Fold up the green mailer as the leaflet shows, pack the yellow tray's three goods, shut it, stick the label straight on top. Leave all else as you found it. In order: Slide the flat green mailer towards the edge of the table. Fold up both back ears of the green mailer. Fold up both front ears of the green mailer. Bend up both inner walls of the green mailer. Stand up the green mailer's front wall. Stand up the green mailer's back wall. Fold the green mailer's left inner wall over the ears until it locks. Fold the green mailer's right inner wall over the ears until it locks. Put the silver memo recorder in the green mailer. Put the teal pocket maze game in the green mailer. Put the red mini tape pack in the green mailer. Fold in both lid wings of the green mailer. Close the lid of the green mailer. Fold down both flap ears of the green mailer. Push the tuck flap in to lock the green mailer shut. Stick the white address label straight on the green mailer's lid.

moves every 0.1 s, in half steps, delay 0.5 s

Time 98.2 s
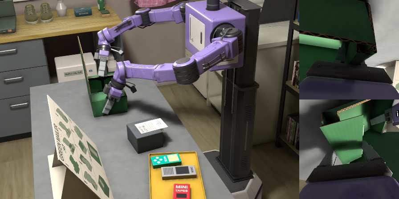C528 R425709709484579441520444420075e481663810 L434725653453587490522500403024e522658607

R487536490536506517500
R485540491530506515500
R483538492520506511500
hold
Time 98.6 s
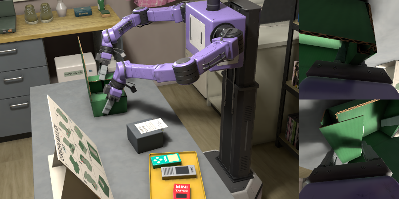C528 R426710707472588461524467409074e476658803 L434725653453587489522500403024e522659607

hold
R483520496498506501490
R483520496496506502490
R483520496496506502490
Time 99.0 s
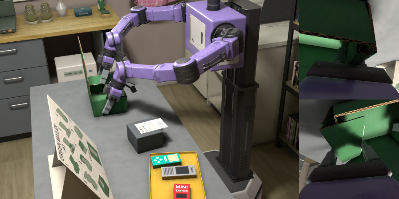C528 R426712707464591479527489404074e473656795 L434725653453587489522500403024e522659607

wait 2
R487516490496506502509e500516496
R492514486e499512494
hold
R493514490
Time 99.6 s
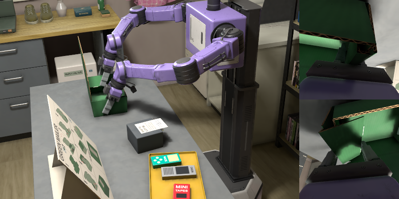C528 R426714706463591482527492404072e473655794 L434725653453587489522500403024e522659607

hold
hold
hold
R490520498500504500500
R490524498502504499500
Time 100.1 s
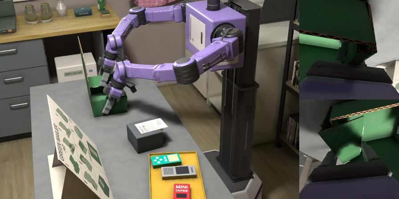C528 R426713705462591482526492404073e473656794 L434725653453587489522500403024e522659607

R490530498504504500500
R490534498
R488536498503504501500
R488540498502504499500
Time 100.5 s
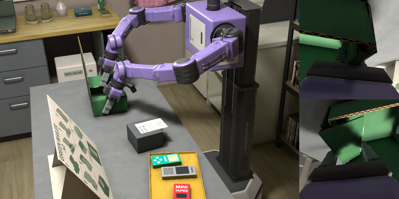C528 R426713705461590482526492404073e473656794 L434725653453587489523500403024e522659607

hold
hold
hold
R497506493483502490522
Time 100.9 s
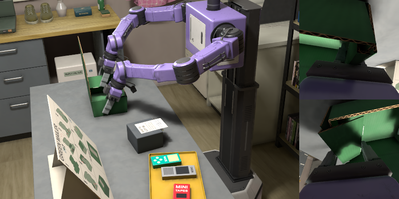C528 R426714705460591485526496404073e473656792 L434725653453587489523500403024e522659607

R501482493467500484500e513510547
R503468492455500480500e520516563
R502464495449498478500
R499468498450498480500
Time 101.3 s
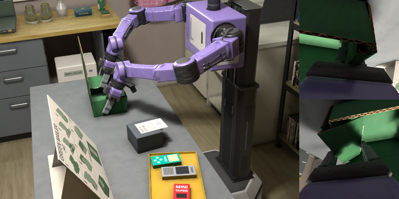C528 R425714706459590488525498403072e472655791 L434725653453587489523500403024e522659608

R496476500450498480500
R494484501452498479500
R491488504453496481500
R492492508453496481500
